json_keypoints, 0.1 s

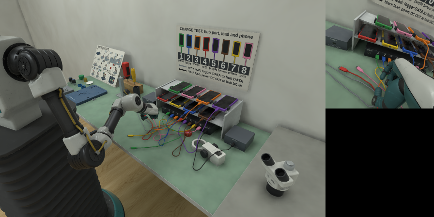R 413 -341 826, 23 20 -95, 82 -57 7, 10, tips 18 29 107, 18 65 108, 7 43 75, -10 40 66, -21 39 60. Base. Camera -380 -785 1442, 78 35 -52, 39 -92 -4
{"arm": {"points": [386.2, -364.9, 940.2, 401.2, -332.1, 824.8, 425.6, -349.0, 827.0], "thumb": [17.7, 29.3, 106.6], "index": [17.6, 64.9, 107.6], "middle": [6.5, 43.1, 74.6], "ring": [-9.9, 40.0, 65.7], "little": [-21.5, 38.7, 59.9]}, "base": [0.0, 0.0, 0.000]}

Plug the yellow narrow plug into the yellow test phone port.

{"arm": {"points": [373.4, -361.1, 940.3, 374.7, -327.0, 824.3, 403.0, -336.0, 825.7], "thumb": [17.6, 28.4, 106.8], "index": [17.4, 65.1, 107.6], "middle": [6.5, 43.1, 74.7], "ring": [-10.0, 40.0, 65.2], "little": [-21.1, 38.8, 59.2]}, "base": [-0.1, 0.0, 0.000]}
